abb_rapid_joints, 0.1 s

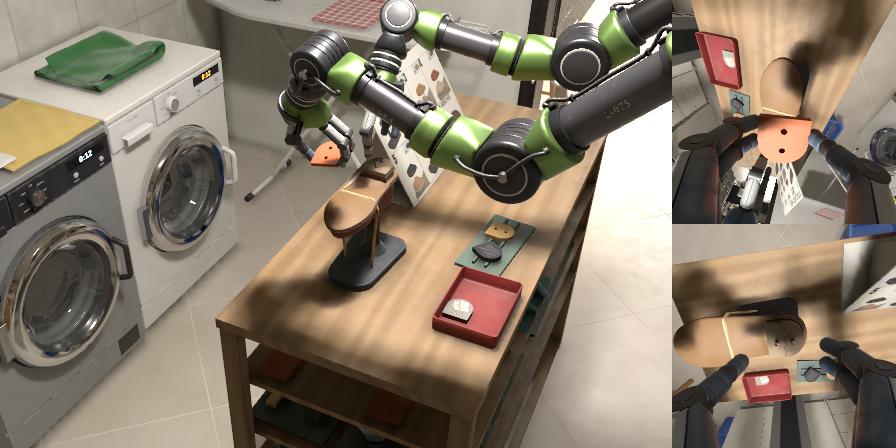R joints -13 41 60 39 -92 106, 688 -12 279, 0 0 -100, 3 -100 0, 77, tips 0 -48 145, 12 47 146, -12 46 147. L joints 1 37 75 13 -80 -164, 710 157 322, -14 -37 -92, 97 11 -20, 50, tips 0 33 145, 12 -33 147, -12 -34 147. Torso joints 845. Base. Camera 70 1201 1019, 42 -71 -57, -86 -51 -1
T_ROB_R: MoveAbsJ [-12.9,41.5,60.3,38.8,-91.6,106.1], vmax, fine, tool0;
T_ROB_R: g_MoveTo 77.1;
T_ROB_R: Set_thumb [0.0,-47.8,145.3];
T_ROB_R: Set_index [11.5,46.5,146.4];
T_ROB_R: Set_middle [-11.5,46.4,146.7];
T_ROB_L: MoveAbsJ [1.0,37.1,74.7,13.0,-80.1,-164.1], vmax, fine, tool0;
T_ROB_L: g_MoveTo 49.5;
T_ROB_L: Set_thumb [0.0,33.2,145.1];
T_ROB_L: Set_index [11.5,-33.2,146.7];
T_ROB_L: Set_middle [-11.5,-33.6,146.7];
Set_torso [845.3];
Set_base [0.0,0.0,0.0];

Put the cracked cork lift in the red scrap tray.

T_ROB_R: MoveAbsJ [-12.9,41.2,58.9,38.8,-90.3,105.0], vmax, fine, tool0;
T_ROB_R: g_MoveTo 73.1;
T_ROB_R: Set_thumb [0.0,-43.8,145.3];
T_ROB_R: Set_index [11.5,42.5,146.4];
T_ROB_R: Set_middle [-11.5,43.4,146.7];
T_ROB_L: g_MoveTo 34.6;
T_ROB_L: Set_thumb [0.0,23.3,142.8];
T_ROB_L: Set_index [11.5,-24.5,145.5];
T_ROB_L: Set_middle [-11.5,-24.8,145.5];
Set_base [-0.1,0.0,0.0];
